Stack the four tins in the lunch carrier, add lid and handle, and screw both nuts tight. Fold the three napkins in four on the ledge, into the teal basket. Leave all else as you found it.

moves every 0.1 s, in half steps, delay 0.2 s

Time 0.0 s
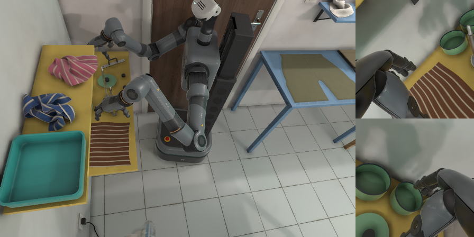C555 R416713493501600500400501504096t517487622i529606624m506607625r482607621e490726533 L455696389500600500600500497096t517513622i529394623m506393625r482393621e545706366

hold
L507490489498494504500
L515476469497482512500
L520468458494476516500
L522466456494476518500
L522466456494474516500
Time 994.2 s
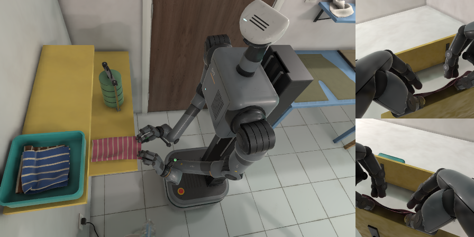C555 R484752388421500439500400500007t517534624i524555625m506558625r487540567e567712452 L487751368404500528500600500009t517467623i524442625m506442625r487460566e589712341

Rt500505500m500495500 Lt500496500i499506499m500505500
Rt500506500m500494500 Lt500496500i499506499m500505500
Rt500503499m500494499 Lt500495500m500505500
Rt501515496i499491497m500494497r500500499 Lt500494500m500505500
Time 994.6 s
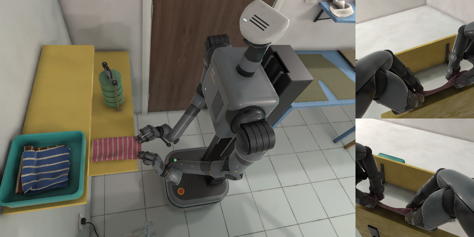C555 R484752388421500439500400500000t517536624i524552625m506553625r487540567e567712452 L487751368404500528500600500000t517464624i524448625m506447625r487460566e589712341

Rt503526490i499485494m500489494r500500497 Lt501492498i500505499m500504498
Rt505535484i498480491m500486491 Lt502480492i499512495m500510494r500500498
Rr500500497 Lt504469486i499518492m500516490r500500497
Rr500500497 Lt505466484i498518491m500517490
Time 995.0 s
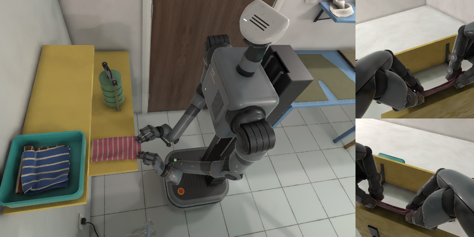C555 R484752388421500439500400500000t515537625i524551625m506550625r487540565e567712452 L487751368404500528500600500000t516464625i524449625m506449626r487460566e589712341

Rr500500497 Li499518492r500500497
Rr500500497 Lr500500497
Rr500500497 L500498498
R498492502500500496500 L498490498500500496500r500500497
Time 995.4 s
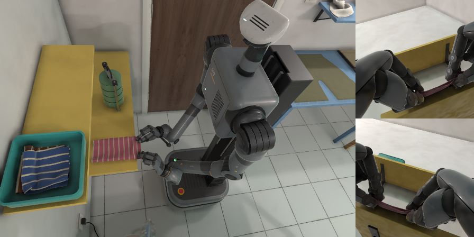C555 R484752388421500439500400500000t515538624i524551625m506549625r487540562e567712452 L487751368404500528500600500000t516463624i524449625m506451625r487460563e589712341

R496482500501500490500r500501497e522496524 L496482498501500492500e530496485
R498478500503500488500 L496478498501500488500r500499497e534494479
R496476500503500488500 L496478498501500488500e536494483
R494478499501500486500r500501499 L492478497503500486500r500499498e533494487
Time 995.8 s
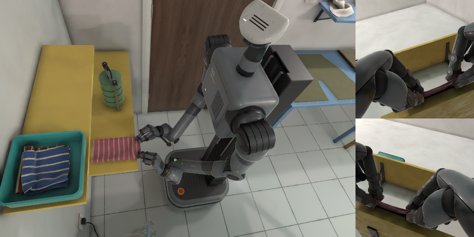C555 R483749387421504439495400499000t515538624i524551625m506549625r487541558e571712455 L486749368404504528504600501000t516463624i524450625m506452625r487460559e594711339

R490480501502500484500 L490478497504500484500r500499499e531492487
R488480501504500482500r500501499 L490478497504500482500r500499499
R490480499504500482500 L490480497504500482500r500499499
R490480499504500482500 L490480497502500484500
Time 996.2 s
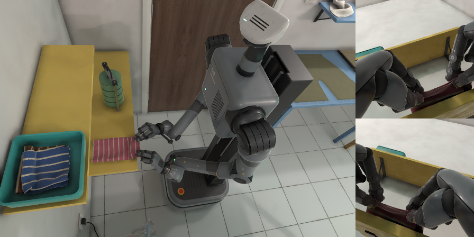C555 R481745387422514439485401498000t515538624i524551625m506549625r486542557e577710459 L485745368405514529515599503000t516463624i524450625m506451625r487458557e601710337

R488478499504500482500 L488478497502500484500
R486478499502500482500 L486478497504500482500
R484478498502500482500 L482478496504500482500
R482476496504500482500 L482478496502500482500
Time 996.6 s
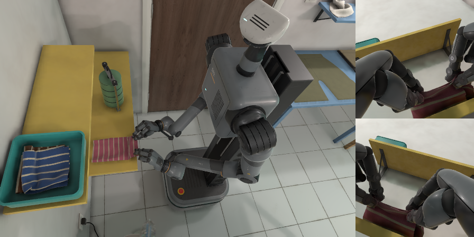C555 R479741387424525440472404495000t515538624i524551625m506549625r486543556e582708460 L482741368408525529527596505000t516463624i524450625m506451625r486457556e606708337

R482476496504500482500 L482476496502500480500
R482476498504500482500 L482476496504500480500
R482478498504502482500 L482476496504500482500
R482478498504502482500 L482478496504500482500
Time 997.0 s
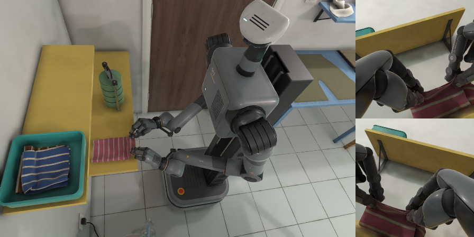C555 R475737386429536440460409493000t515538624i524551625m506549625r486543556e586707460 L478736367412537530541591507000t516463624i524450625m506451625r486457556e609707339

R480476496502500482500 L482478494502500482500
R478482496502500482500 L478482496502500482500
R476488498504500482500 L476486496504500482500
R474488497504500482500 L474488495504500484500
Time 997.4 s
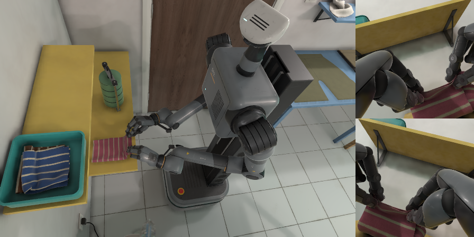C555 R471732385434547441448415491000t515538624i524551625m506549625r486543556e588707457 L474732366418547531552585509000t516463624i524450625m506451625r486457556e609707342

R474488495504500484500 L474490495502498484500
R474490495504500484500 L474490495502498484500
R474488495504500484500 L476490496504500484500
R474488495502500484500 L474490495504500482500
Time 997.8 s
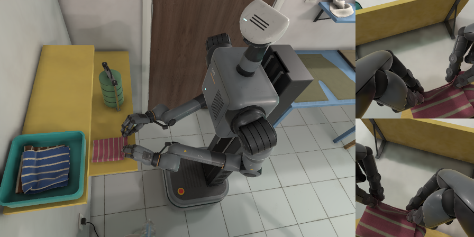C555 R466731385440556443439422489000t515538624i524551625m506549625r486543556e586708453 L470730365423555532561578511000t516463624i524450625m506451625r486457556e607708344

R474490495502500482500 L474490495502500482500
R474490495504500482500 L474490495502500484500
R474490497504500482500 L474488495502500484500
R472496497504500482500e469508485 L474496495504500480500e466510501
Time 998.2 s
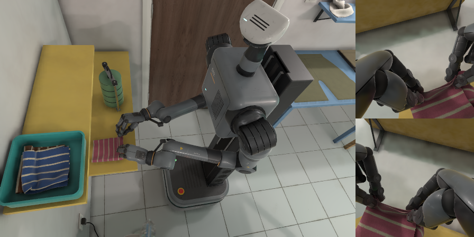C555 R460729383448565444428432487000t515539624i524551625m506549625r486543556e582709447 L464729364431565534571569513000t516463624i524450625m506451625r486457556e601709348

R470502495504500480500e460510494 L470502495504500480500e461510488
R468504495504500480500e456510500 L469506493502500480500e458510482
R466504495504500480500e451508503 L469504493502500478500e454510477
R468506495504500480500e447508509 L468504495504500478500e453508471
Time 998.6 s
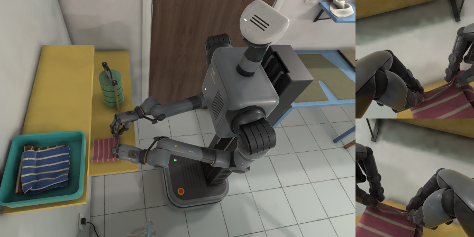C555 R455729383457572445421441485000t515539624i524551625m506549625r486543556e577711445 L459728363440571535579559515000t516463624i524450625m506451625r486457556e595711348

R468506495504500478500e442506516 L468504495504500480500e449506465
R468506497504500478500e440504520 L468506495504500480500e448504459
R470504497504500480500e442502520 L470504495504500480500e450502459
R482502498e464500515 L482502496501500488500e468500475
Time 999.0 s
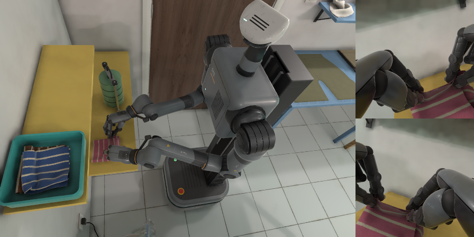C555 R449730381468579447413454484000t515539624i524551625m506549625r486543556e565713447 L452730362451579537587546516000t516463624i524449625m506451625r486457556e585712341

Re487500507 Le489500491
L502498500
R502498500500500500500
L500500500
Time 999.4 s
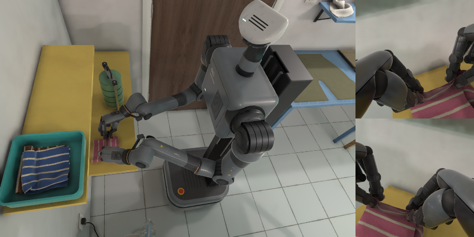C555 R445731381476582449409462483000t515539624i524551625m506550625r486543556e557713450 L448731361459583539591538517000t516463624i524449625m506451625r486457556e578713336

hold
hold
hold
L500502500
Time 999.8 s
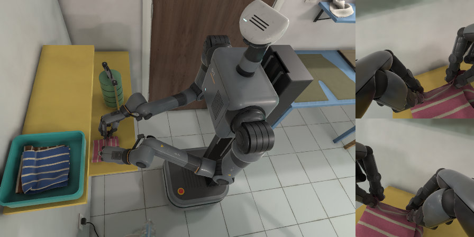C555 R445731381476582449409463483000t515539624i524551625m506550625r486543556e557713449 L448731361459583538591538517000t516463624i524449625m506451625r486457556e578713336

hold
hold
hold
hold
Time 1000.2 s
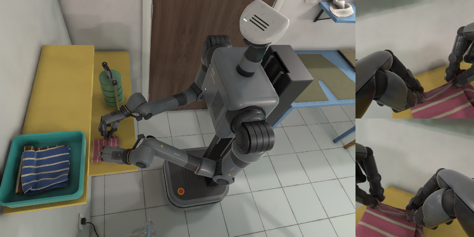C555 R445731381476582449409462483000t515539624i524551625m506550625r486543556e557713449 L448731361459583538591538517000t516463624i524449625m506451625r486457556e578713336

R492506499501500494500e483498506 L492506499501500494500e485498488
R484514498503500488500e467496511 L484512498503500488500e472496479
R478516498503500486500e461496512 L478514498503500486500e466496477
R476516500501500488500e461496512 L478514498501500486500e464496476
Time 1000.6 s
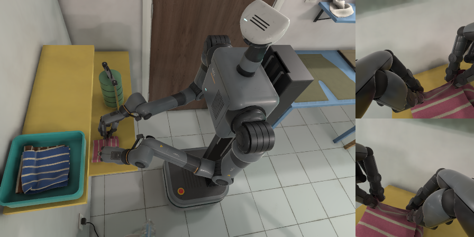C555 R444732380479584450407466483000t515539624i524551625m506549625r486543556e554712450 L447732361462584539592534517000t516463624i524449625m506451625r486457556e575712334

R478514500501500488500e460494514 L480514498501500488500e464494476
R480514500503500486500e458492514 L480514498503500488500e466492477
R480514498503500488500e461490512 L480512498503500488500e464490478
R480514498503500488500e463490510 L480514498501500488500e464490478
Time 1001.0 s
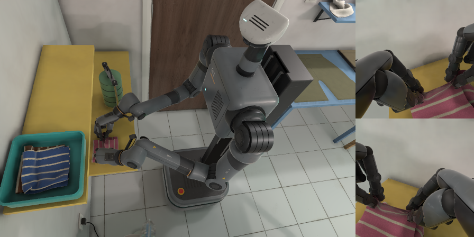C555 R440735380486586451405474482000t515539624i524551625m506549625r486543556e547712452 L443735361469586540595526518000t516463624i524449625m506451625r486457556e569712330

R484514500501500490500e467490511 L484514498501500490500e470490481
R488516501501500492500e475492512 L488514499501500492500e478492484
R490516501501502494500e477492512 L490514499503500494500e481492484
R490516501501500494500e477492510 L490516499501500494500e481492484
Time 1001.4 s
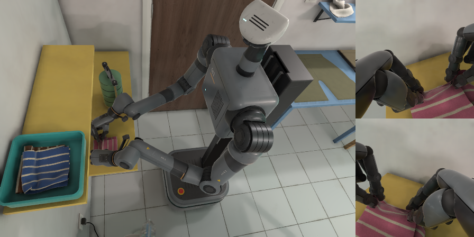C555 R436740380494588452403483482000t515539624i524551625m506550625r486543556e538709455 L439739360477588542597517518000t516463624i524449625m506451625r486457556e561709325

R490516499503500494500e481492504 L490518499501500494500
R490516501503500494500 L490516499501500494500
hold
hold
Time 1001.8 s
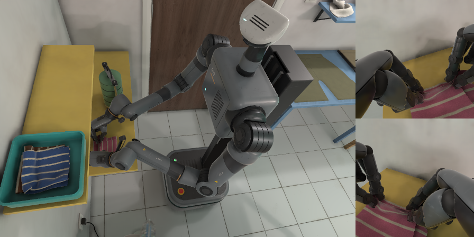C555 R434743379497588453402488482000t515539624i524551625m506550625r486543556e533707456 L437743360481588542598513518000t516463624i524449625m506451625r486457556e558708323

L500498500
hold
R500500500
hold
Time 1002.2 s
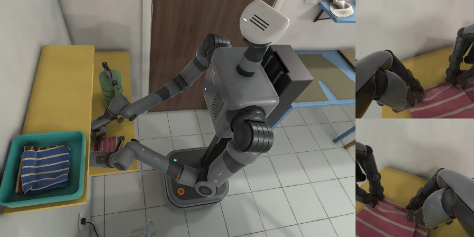C555 R434743380498588453402488482000t515539624i524551625m506550625r486543556e533707456 L437743360481589542598512518000t516463624i524449625m506451625r486457556e557708323

R500500500500500502500t505527488i499485494m500490493r500500501 L500500500500500502500t504472488i499514494m500511493r500500501
R500498500499500506500t503507496i500503500m500507498r500499505 L500498500499500506500t502492496i500497500m500494498r500501505
R500498500497500508500t502482500i502524502m500520501r500498508 L500498500499500508500t500517500i502477501m500475500r500503507
R500498498497500510500t502475500i503529499m500525500r500500507 L500498500499500510500t500527500i502474500m500471500r500501505
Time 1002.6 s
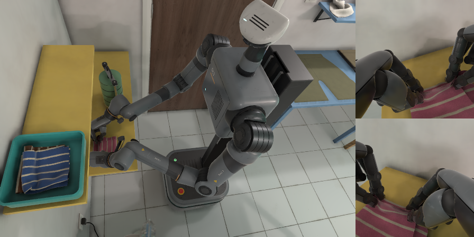C555 R433743380496588453403486482000t515539624i524552625m506552624r487542558e534708456 L437743360479588542597514518000t517462624i524447626m506449625r487458558e558708323

R500498500499500510500t501472501i503526498r500499506 L500498500499500510500i502478499m500476500r500500506
R500498500499500508500t500485500i501513498m500514500 L502498500499500508500t500514499i501487498r500500504
R502498500497500508500 L502498500497500508500t500504500
R502498500497500510500t500499500 L500498500497500510500i500497500m500499500
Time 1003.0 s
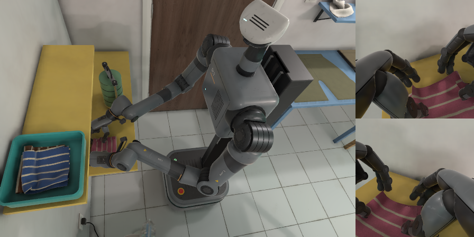C555 R433743380490587452404479482049t517513624i527581625m506577624r487541566e536708456 L437742360473587541596521518050t517487624i526422625m506420624r487459566e560709324

R502498500499500510500 L502498500499500510500
R502498500499500510500 L504498498499500510500e511502493
R504498498499500508500 L504498500499500508500e509500491
R504498498499500506500 L502498500499500506500
